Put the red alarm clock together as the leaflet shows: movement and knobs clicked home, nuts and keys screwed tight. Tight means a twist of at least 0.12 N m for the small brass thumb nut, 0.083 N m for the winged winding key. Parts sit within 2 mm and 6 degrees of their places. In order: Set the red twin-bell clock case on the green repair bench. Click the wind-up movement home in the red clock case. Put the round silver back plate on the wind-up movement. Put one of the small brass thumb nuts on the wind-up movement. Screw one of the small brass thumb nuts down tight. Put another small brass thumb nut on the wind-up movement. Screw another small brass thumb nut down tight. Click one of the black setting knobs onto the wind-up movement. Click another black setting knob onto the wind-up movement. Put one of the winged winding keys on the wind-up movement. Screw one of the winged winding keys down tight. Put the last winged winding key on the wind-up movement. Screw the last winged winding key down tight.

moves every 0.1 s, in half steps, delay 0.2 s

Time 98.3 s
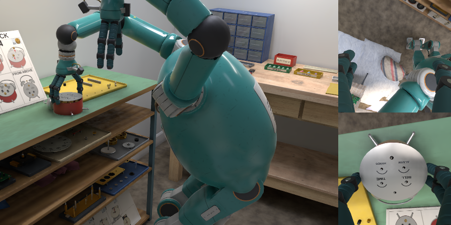C521 R414624606498600502445500417104t500436645i512557646m488558646e452558669 L470556498499600500511500599126t500575645i512426647m488426647e527535466

Rt500501502i500502502m500502502
Rt500496502i500506502m500505502
Rt500491501i500513501m500513501
Rt500493500i500510500m500509500
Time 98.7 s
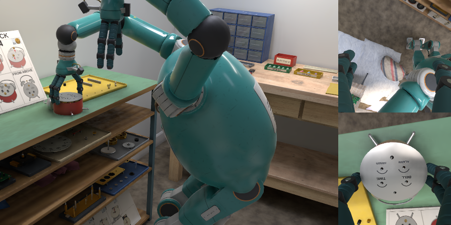C521 R414624606499600502445501417107t500435646i512559647m488560647e452558669 L469556498499600500511500599126t500575645i512426647m488426647e527535466

Ri500508499m500508499
Rt500498500i500505499m500505499
Rt500497499
hold
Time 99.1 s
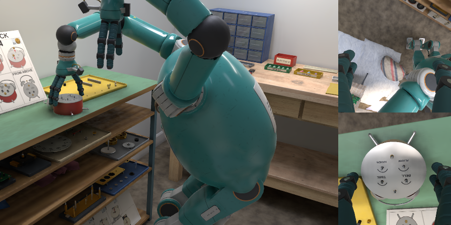C521 R414625606499600502445501417125t500428646i512571647m488570647e452558669 L469556498499600500511500599126t500575645i512426647m488426647e527535466

R500488500500498500500t500510500i500491500m500491500
R500468502500496500500t500512500i500488500m500488500
R492460515500488500500t500512500i500489500m500489500
R479466534500474500500t500508499i500490499m500490499
